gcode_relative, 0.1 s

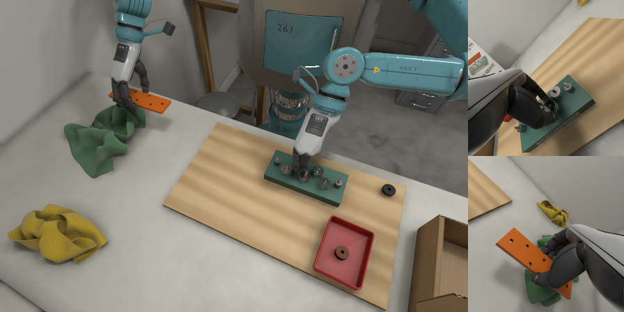R 419 -373 109, 0 0 -100, 98 -18 0, 40, tips 14 19 124, 21 73 125, 4 74 125. L 488 62 61, 0 0 -100, -98 19 0, 11, tips 15 -29 124, 15 -64 125, 7 -45 63. Base. Camera 852 28 592, -53 -19 -83, -27 96 -5

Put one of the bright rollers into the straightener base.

T1 G91 G1 X0.0 Y0.0 Z0.0 A0.0 B0.0 C0.0 S24.7
T1 M100 (thumb) 2.1 -0.1 0.0
T2 G91 G1 X0.9 Y0.0 Z-1.8 A0.0 B0.0 C0.0 S0.0
